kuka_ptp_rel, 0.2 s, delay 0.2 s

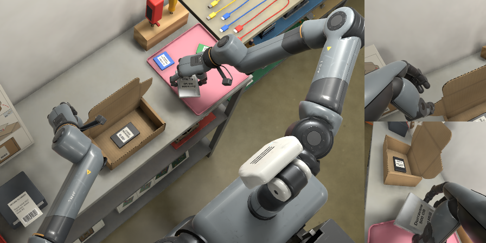R joints 100 84 -144 116 13 4 70, 495 -248 90, 0 0 -100, 68 74 0, 44, tips 16 5 121, 27 84 119, 6 45 63, -14 43 56. L joints 49 75 -60 127 46 -52 83, 565 127 204, 0 -34 -94, -100 -1 0, 29, tips 16 -24 123, 26 -70 125, 6 -70 124, -13 -41 67. Torso joints 736. Camera 49 386 1544, 22 -33 -92, -66 -74 11

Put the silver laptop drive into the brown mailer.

R: PTP_REL {A1 -1.89, A2 -1.97, A3 2.90, A4 -3.77, A5 -8.96, A6 6.63, A7 3.75}
R: GRIP(28.4)
L: PTP_REL {A1 -0.03, A2 -0.06, A3 -0.03, A4 -0.06, A5 -0.05, A6 0.02, A7 -0.01}
L: GRIP(29.5)
